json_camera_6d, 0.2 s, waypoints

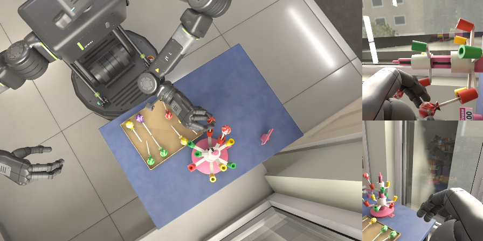R -351 101 834, 62 -13 77, 68 58 -45, 47, tips 15 16 124, 23 77 126, 7 78 125, -10 40 66, -21 39 60. L 90 -2 976, 92 15 36, -10 -80 59, 20, tips 15 -30 124, 23 -66 125, 6 -65 125, -10 -43 56, -22 -42 51. Camera 1899, -1 -16 -99
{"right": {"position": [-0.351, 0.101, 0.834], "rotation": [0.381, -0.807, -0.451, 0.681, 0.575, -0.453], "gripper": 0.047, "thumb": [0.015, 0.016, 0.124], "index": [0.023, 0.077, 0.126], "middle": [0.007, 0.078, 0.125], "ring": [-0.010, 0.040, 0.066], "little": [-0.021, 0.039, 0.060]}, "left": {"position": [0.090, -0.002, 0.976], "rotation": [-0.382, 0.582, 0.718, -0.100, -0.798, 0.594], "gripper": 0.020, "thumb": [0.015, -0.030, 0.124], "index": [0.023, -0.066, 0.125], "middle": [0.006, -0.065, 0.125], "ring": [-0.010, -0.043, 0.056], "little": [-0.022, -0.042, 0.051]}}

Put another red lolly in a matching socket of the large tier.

{"right": {"position": [-0.351, 0.101, 0.834], "rotation": [0.381, -0.807, -0.451, 0.681, 0.575, -0.453], "gripper": 0.047, "thumb": [0.015, 0.016, 0.124], "index": [0.024, 0.077, 0.126], "middle": [0.007, 0.078, 0.126], "ring": [-0.010, 0.040, 0.066], "little": [-0.021, 0.039, 0.060]}, "left": {"position": [0.092, 0.002, 0.983], "rotation": [-0.382, 0.581, 0.718, -0.100, -0.799, 0.593], "gripper": 0.005, "thumb": [0.017, -0.048, 0.120], "index": [0.022, -0.056, 0.122], "middle": [0.006, -0.056, 0.122], "ring": [-0.010, -0.043, 0.056], "little": [-0.021, -0.042, 0.051]}}
